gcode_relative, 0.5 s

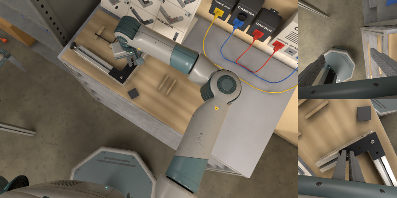R 616 -66 918, 0 0 -100, -43 90 0, 9. L 422 332 1040, 0 0 -100, 91 -42 0, 128. Base. Camera 240 -182 1867, 24 2 -97, 15 -99 1

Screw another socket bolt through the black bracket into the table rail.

T1 G91 G1 X-0.3 Y-0.4 Z-0.2 A0.2 B0.0 C-60.5 S0.2
